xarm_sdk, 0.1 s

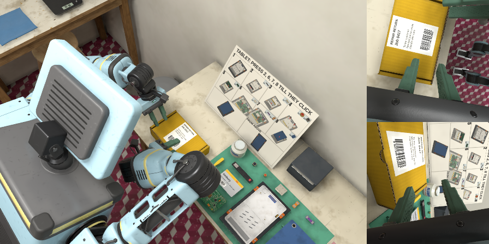R 468 -55 134, 90 3 -43, 42 17 89, 46. L 492 63 155, 2 -42 -91, -100 1 -2, 31. Base. Camera 146 -500 1261, 32 39 -86, 77 -64 0
right.set_servo_cartesian([468.2, -54.6, 134.2, 115.9, 7.7, 95.9])
right.set_gripper_position(357)
left.set_servo_cartesian([492.0, 62.8, 154.9, -178.6, -24.7, -90.9])
left.set_gripper_position(236)
base.move(0.0, 0.0, 0.0)

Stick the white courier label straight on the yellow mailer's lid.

right.set_servo_cartesian([493.1, -96.5, 163.2, 115.9, 7.7, 95.7])
right.set_gripper_position(540)
left.set_servo_cartesian([498.0, 109.0, 173.8, -178.6, -24.8, -90.8])
left.set_gripper_position(537)
base.move(-0.1, 0.1, 0.0)
